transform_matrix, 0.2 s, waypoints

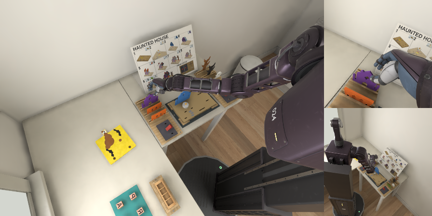R 520 -293 146, 34 19 -92, 71 -69 12, 25, tips 12 20 105, 20 58 106, 5 58 106, -8 34 55, -18 32 50. Base. Camera 353 242 921, 10 -50 -86, -97 -25 3
matrix: 0.612 0.713 0.342 0.520 0.698 -0.690 0.192 -0.293 0.373 0.121 -0.920 0.146; gripper: 0.025; thumb: 0.012 0.020 0.105; index: 0.020 0.058 0.106; middle: 0.005 0.058 0.106; ring: -0.008 0.034 0.055; little: -0.018 0.032 0.050
base: 0.000 0.000 0.000

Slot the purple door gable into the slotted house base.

matrix: 0.612 0.713 0.342 0.523 0.697 -0.691 0.192 -0.292 0.373 0.121 -0.920 0.141; gripper: 0.018; thumb: 0.012 0.025 0.105; index: 0.020 0.051 0.106; middle: 0.005 0.052 0.106; little: -0.018 0.032 0.049
